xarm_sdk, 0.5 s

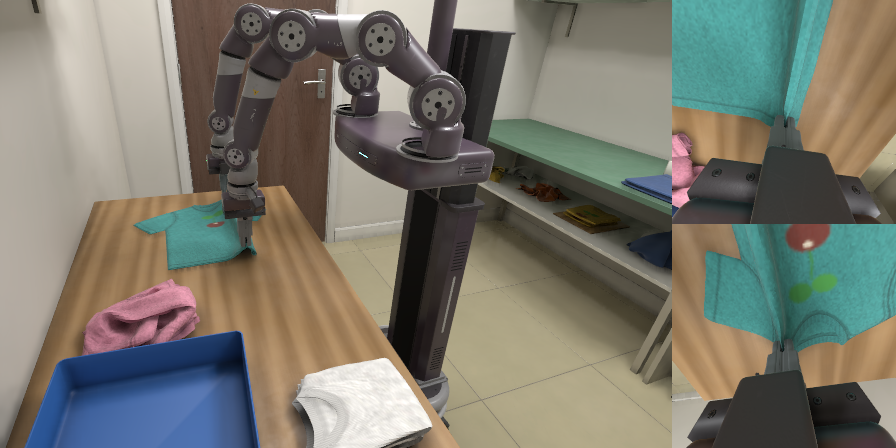R 427 -304 826, 0 0 -100, 100 0 0, 4. L 423 2 826, 1 0 -100, -100 0 -1, 3. Base. Camera 553 886 1326, -35 -82 -45, -93 36 5
right.set_servo_cartesian([427.3, -304.3, 826.2, -179.8, 0.2, 90.2])
right.set_gripper_position(33)
left.set_servo_cartesian([423.0, 1.8, 825.7, -179.7, 0.2, -90.2])
left.set_gripper_position(29)
base.move(0.0, 0.0, 0.0)

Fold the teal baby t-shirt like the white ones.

right.set_servo_cartesian([444.9, -304.8, 868.9, -179.7, 0.1, 90.2])
right.set_gripper_position(5)
left.set_servo_cartesian([440.9, 2.5, 868.2, -179.8, 0.3, -90.2])
left.set_gripper_position(4)
base.move(-0.1, -0.1, 0.0)
